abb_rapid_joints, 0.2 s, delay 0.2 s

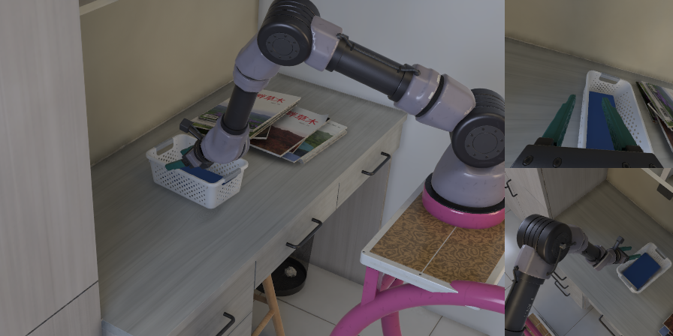R joints -26 62 -19 102 -159 36 -21, 952 -43 125, 78 -24 -58, -9 -96 27, 50. Camera -132 1379 1199, 44 -73 -52, -84 -54 5
MoveAbsJ [-26.2,62.2,-19.3,102.4,-158.9,36.4,-21.1], vmax, fine, tool0;
g_MoveTo 50.0;

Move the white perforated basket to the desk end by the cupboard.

MoveAbsJ [-22.9,68.8,-18.1,95.0,-160.1,36.2,-20.9], vmax, fine, tool0;
g_MoveTo 10.0;
